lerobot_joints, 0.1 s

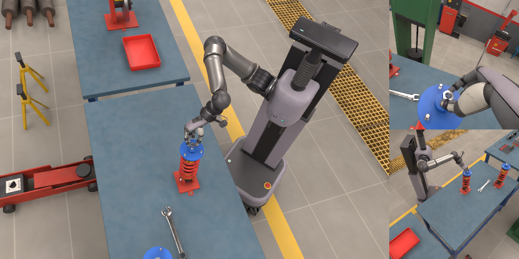R joints 151 51 47 108 84 69 -70, 546 -204 342, 36 30 -88, 63 -77 0, 8, tips 13 25 104, 13 53 105, 5 37 56, -8 35 50. Torso joints 668. Base. Camera 1082 65 1349, -49 -25 -83, -57 81 9
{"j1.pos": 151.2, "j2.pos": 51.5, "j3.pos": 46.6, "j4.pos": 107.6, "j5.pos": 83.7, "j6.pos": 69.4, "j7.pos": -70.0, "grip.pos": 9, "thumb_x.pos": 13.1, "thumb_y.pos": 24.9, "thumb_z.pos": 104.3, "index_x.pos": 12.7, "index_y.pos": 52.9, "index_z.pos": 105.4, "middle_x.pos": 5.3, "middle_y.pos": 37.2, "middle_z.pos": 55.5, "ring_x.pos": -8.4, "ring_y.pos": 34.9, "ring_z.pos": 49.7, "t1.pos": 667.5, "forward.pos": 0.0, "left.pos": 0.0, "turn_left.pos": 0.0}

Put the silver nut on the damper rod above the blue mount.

{"j1.pos": 150.8, "j2.pos": 51.7, "j3.pos": 46.3, "j4.pos": 108.2, "j5.pos": 82.9, "j6.pos": 69.0, "j7.pos": -69.4, "grip.pos": 0, "thumb_x.pos": 13.2, "thumb_y.pos": 29.6, "thumb_z.pos": 103.2, "index_x.pos": 13.6, "index_y.pos": 47.3, "index_z.pos": 103.7, "middle_x.pos": 5.3, "middle_y.pos": 37.5, "middle_z.pos": 55.7, "ring_x.pos": -8.4, "ring_y.pos": 34.8, "ring_z.pos": 49.8, "t1.pos": 667.5, "forward.pos": -0.1, "left.pos": 0.0, "turn_left.pos": 0.0}
